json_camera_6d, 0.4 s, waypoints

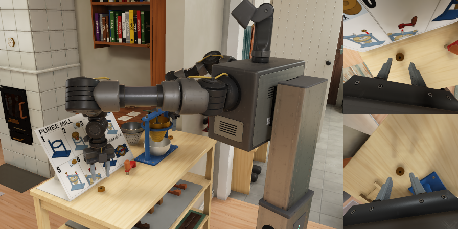R -3 74 1701, -1 95 32, 57 27 -78, 46. L -284 243 1186, -1 95 32, 85 -16 49, 46. Base. Camera 680, 1 -95 -32
{"right": {"position": [-0.003, 0.074, 1.701], "rotation": [0.825, -0.171, 0.539, 0.565, 0.268, -0.780], "gripper": 0.046}, "left": {"position": [-0.284, 0.243, 1.186], "rotation": [-0.519, -0.281, 0.808, 0.855, -0.157, 0.495], "gripper": 0.046}, "base": [0.000, 0.000, 0.000]}

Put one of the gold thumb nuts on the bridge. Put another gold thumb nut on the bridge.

{"right": {"position": [-0.006, 0.126, 1.719], "rotation": [0.820, -0.174, 0.546, 0.573, 0.266, -0.776], "gripper": 0.043}, "left": {"position": [-0.286, 0.295, 1.200], "rotation": [-0.519, -0.273, 0.810, 0.855, -0.153, 0.496], "gripper": 0.043}, "base": [0.000, 0.000, 0.000]}
